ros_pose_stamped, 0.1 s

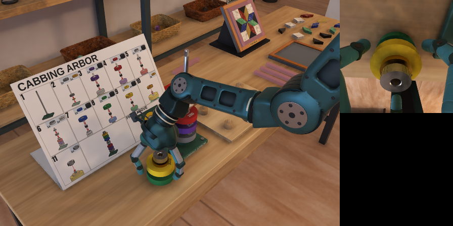R 487 63 40, 0 0 -100, -51 -86 0, 91, tips 0 -54 152, 46 27 152, -47 27 153. Base. Camera 78 521 694, 50 -61 -61, -77 -64 0
pose: {position: {x: 0.4865, y: 0.0627, z: 0.0403}, orientation: {x: 0.964, y: -0.267, z: -0.002, w: 0.001}}
gripper: {position: 0.0906}
thumb: {thumb_x: 0.0000, thumb_y: -0.0540, thumb_z: 0.1524}
index: {index_x: 0.0459, index_y: 0.0265, index_z: 0.1524}
middle: {middle_x: -0.0466, middle_y: 0.0269, middle_z: 0.1527}
base: {forward: 0.0000, left: 0.0000, turn_left: 0.000}

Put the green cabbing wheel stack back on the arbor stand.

pose: {position: {x: 0.4866, y: 0.0627, z: 0.0202}, orientation: {x: 0.964, y: -0.267, z: 0.000, w: 0.000}}
gripper: {position: 0.0919}
thumb: {thumb_x: 0.0000, thumb_y: -0.0544, thumb_z: 0.1524}
index: {index_x: 0.0467, index_y: 0.0268, index_z: 0.1523}
middle: {middle_x: -0.0473, middle_y: 0.0272, middle_z: 0.1527}
base: {forward: -0.0001, left: 0.0000, turn_left: 0.000}
